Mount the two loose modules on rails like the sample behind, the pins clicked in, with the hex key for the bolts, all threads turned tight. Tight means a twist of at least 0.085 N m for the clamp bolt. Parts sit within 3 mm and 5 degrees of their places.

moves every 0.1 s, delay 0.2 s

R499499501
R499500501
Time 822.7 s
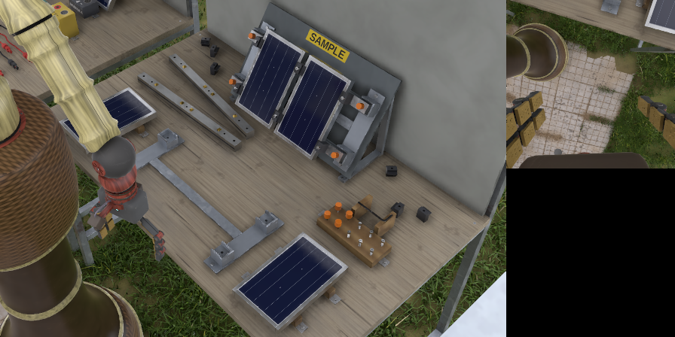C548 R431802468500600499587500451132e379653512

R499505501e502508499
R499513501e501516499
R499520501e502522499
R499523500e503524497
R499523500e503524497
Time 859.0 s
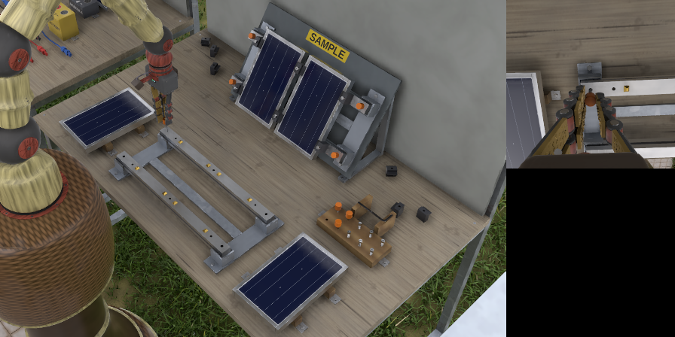C548 R432843619498600499567501426015e394689571

R500512499
R500515499
R500514498
R499514498
R499516497
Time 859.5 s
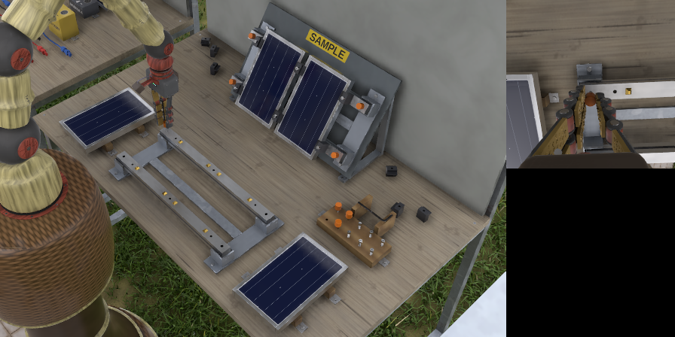C548 R432847619498600499567500426015e396692573

R499516498
R499515498
R499511498
hold
hold
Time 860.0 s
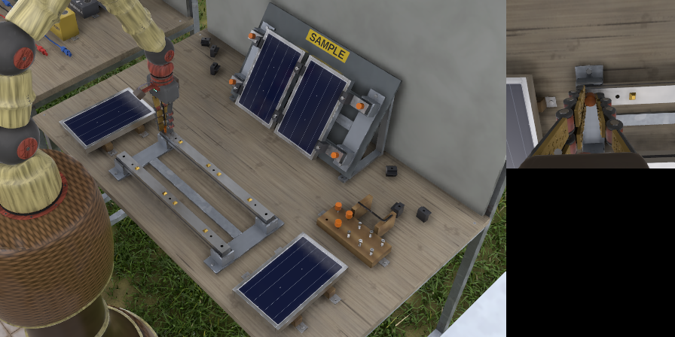C548 R432851619499600499567500426015e398695575

R499504498
R499498498
R499497498
hold
hold
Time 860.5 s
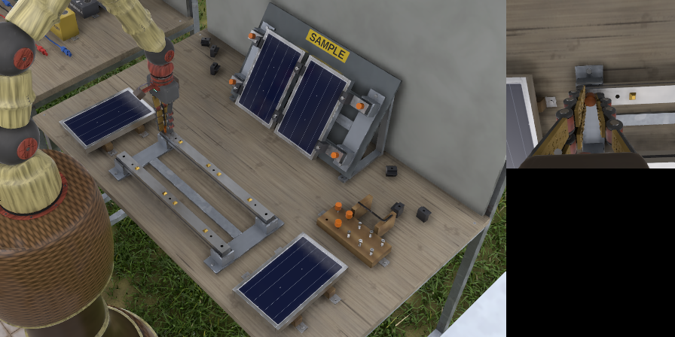C548 R432851619498600499567500426015e398695575

R500497498501500500513
hold
hold
hold
R500497499
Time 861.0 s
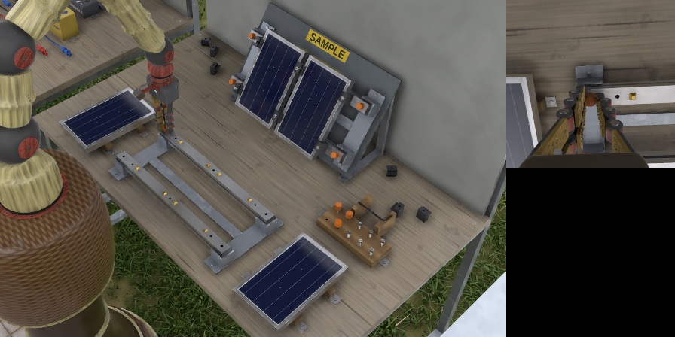C548 R432851619499600500567501426015e398694575

hold
hold
hold
R500491498
R501477497
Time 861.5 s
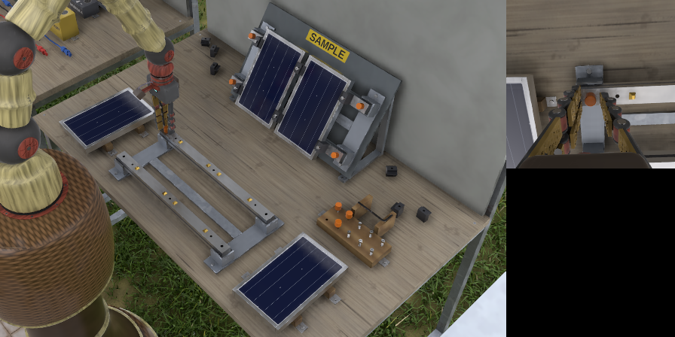C548 R432851619498600500567501426029e398694575

R513472491
R533478479
R549489470
R557496467
R557499465
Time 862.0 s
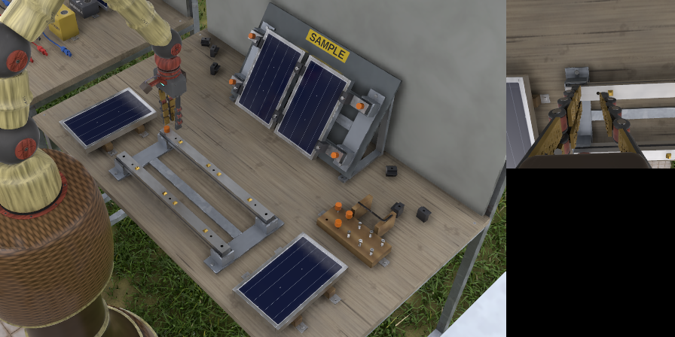C548 R439842615499600500567501426029e398689568

R557500465
R556499465
R556499465
R556500465
R557501466500500498500
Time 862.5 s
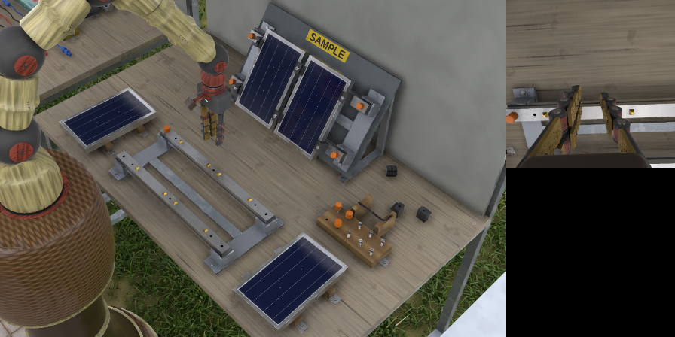C548 R473841595498600500567502426029e413693559

R557500466
R556499465
R556500466
R557500466
R556500466
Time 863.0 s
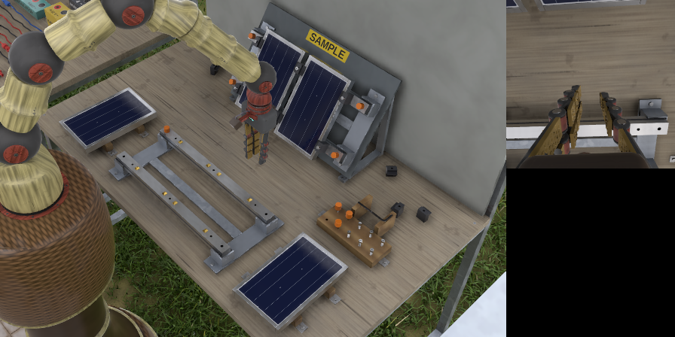C548 R504841576498600501567502426029e429701551

R556499466
R556499467
R556500467500500498500
R554500467
R553501468
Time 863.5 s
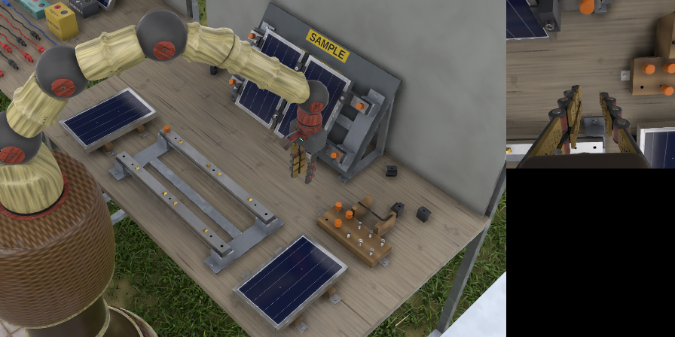C548 R535842558498600500567502426029e446716542

R543506475
R524516485
R509516494
R500507499
R498499501
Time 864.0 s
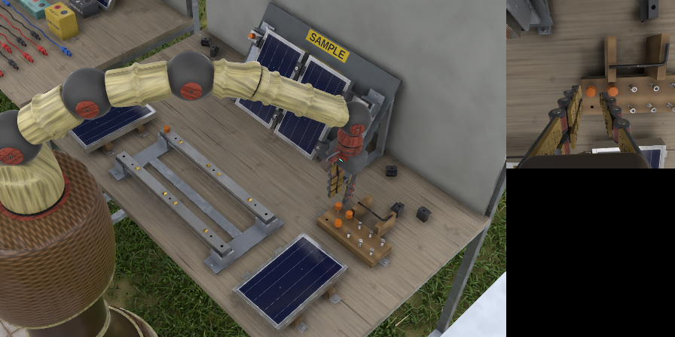C548 R557847545498600501567502426029e460736535

hold
hold
hold
hold
R497498501
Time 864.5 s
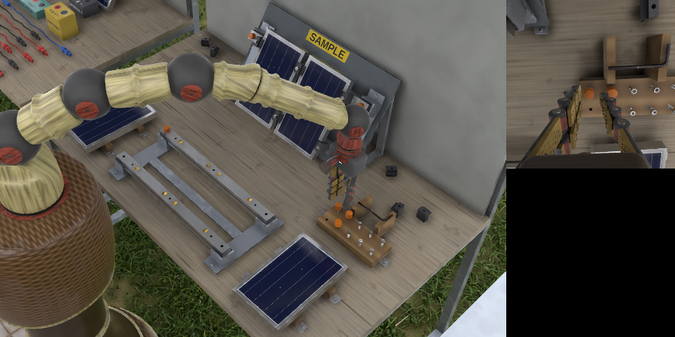C548 R558848545500600500567501426029e461738535

hold
hold
hold
hold
R498507500
R497516500
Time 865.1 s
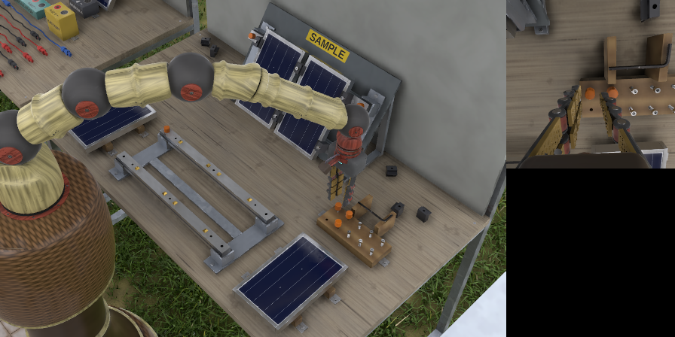C548 R557848545500600500567500426029e461738535

R496517500
R498510500
R498503500
R498500500
hold
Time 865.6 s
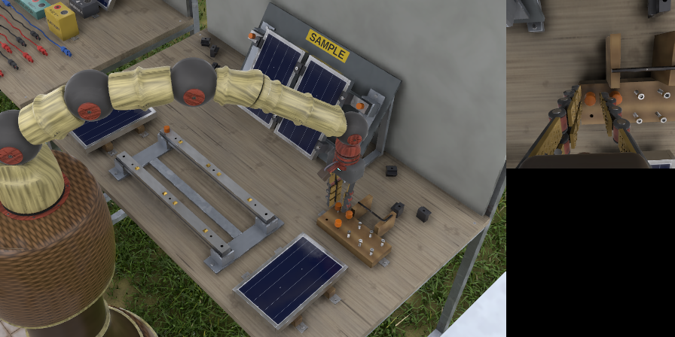C548 R557855545500600500567501426029e462741535

R498498500500500499472
hold
hold
hold
hold
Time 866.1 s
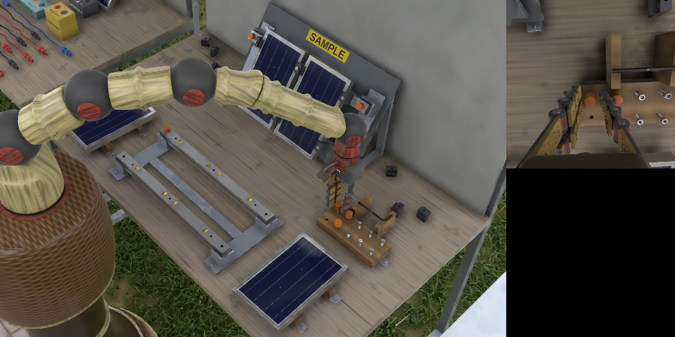C548 R557855545500600500567500426029e461741535

hold
hold
R498498500
hold
hold
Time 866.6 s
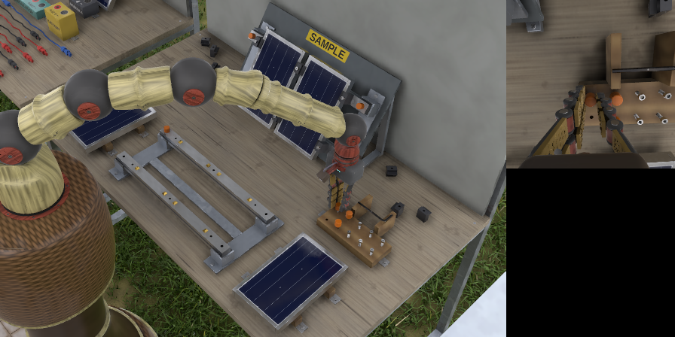C548 R557856545500600500567500426016e461741535

hold
hold
R498497500
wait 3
R498484500
R496469500
R489453502
R477450506
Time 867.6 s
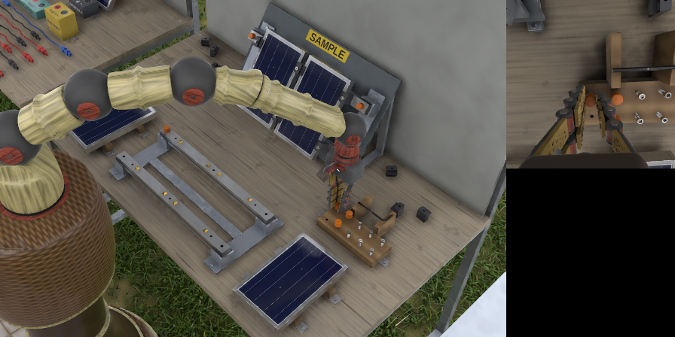C548 R557855545500600500567500426016e461740535

R460461512
R445480517
R437493519
R437495519
R437497519500500502500
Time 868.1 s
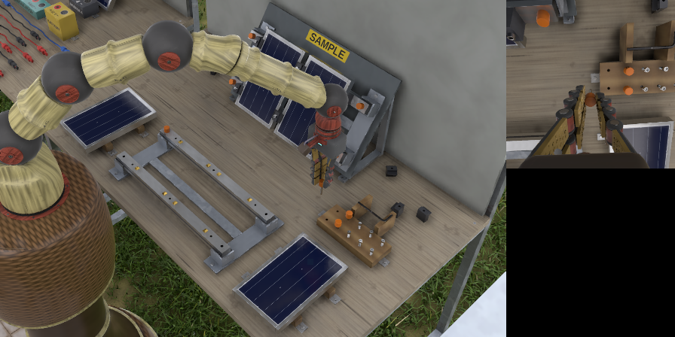C548 R541835550502600500567499426016e448715537

R437497519
R437497519
R437497519
R437497519
R437497519
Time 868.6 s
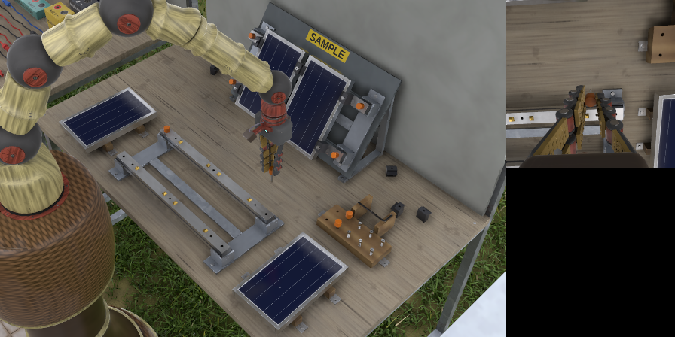C548 R511834559501600500567499426016e428697541

R437497519
R437497519
R437497519500500501500
R437498519
R437497519
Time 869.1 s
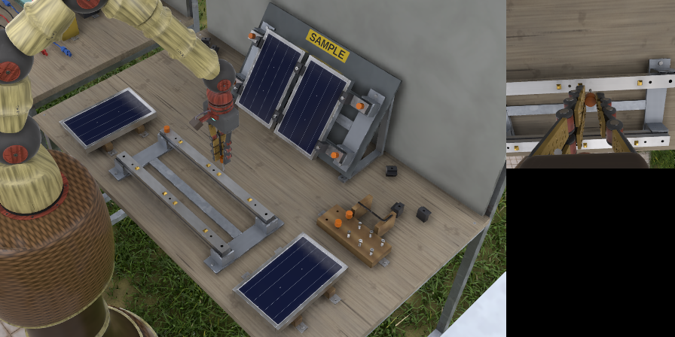C548 R474833570501600500567499426016e408686544

R438497519
R438497519
R438498519
R438498518
R438497518
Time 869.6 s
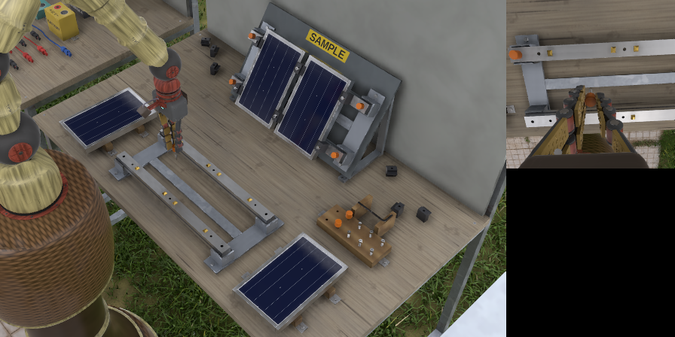C548 R440832580501600500567499426016e389679546

R440497518
R444499517
R460507511
R478513506
R492510502
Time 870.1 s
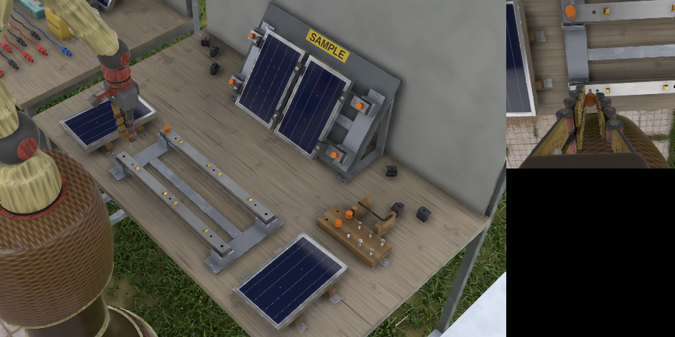C548 R410832589502600500567499426016e373675545

R499503500
hold
hold
hold
hold
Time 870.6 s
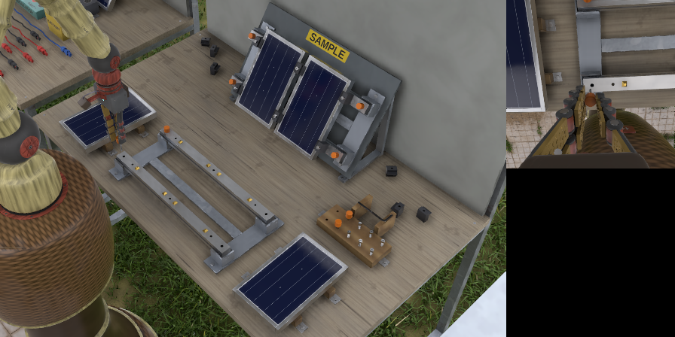C548 R402836592500600500567500426016e373677548

R501499500
R502499499
hold
hold
hold
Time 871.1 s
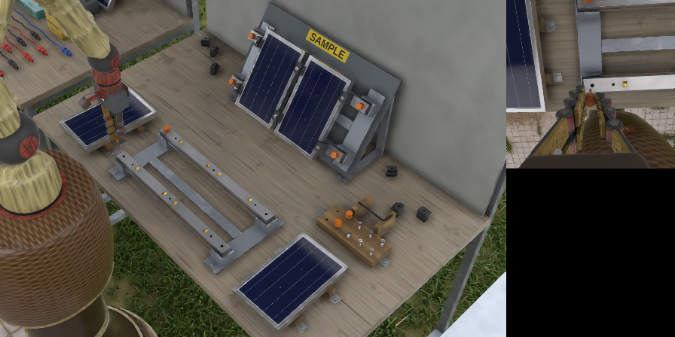C548 R402836592500600500567500426016e373677548

R501503498499500501500
R502507498499500502500
R502509499499500502500
R501508499
R500508498
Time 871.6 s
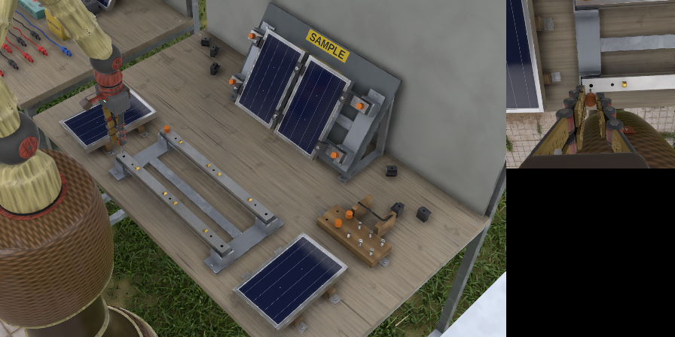C548 R402838592498600499567501426016e375678550

R499507497
R500504498
hold
hold
hold
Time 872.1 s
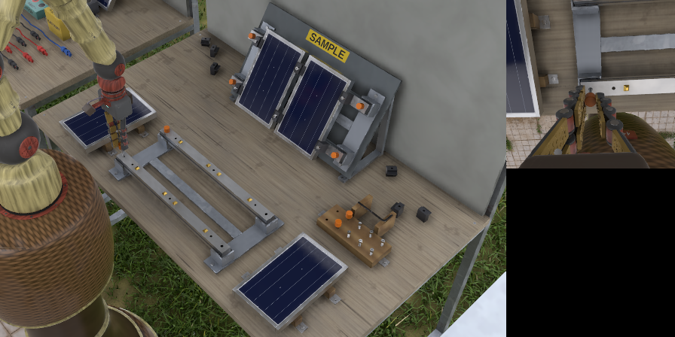C548 R403843592498600499567501426016e378680554

R500505499
R500511499
R499514498
R500514498
R500514498
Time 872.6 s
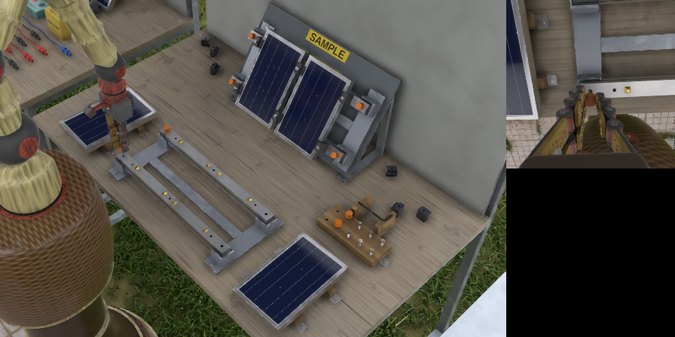C548 R403845592497600499567501426016e380682557

R499514498
R499515498
R500514498
R500510498
hold
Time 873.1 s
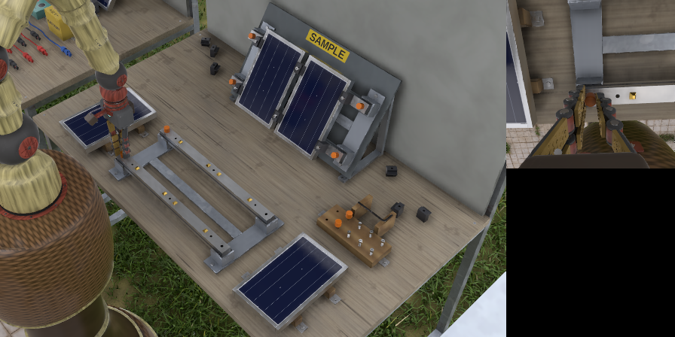C548 R403852592497600499567501426016e383686561

hold
R500511498
R500512498
hold
hold
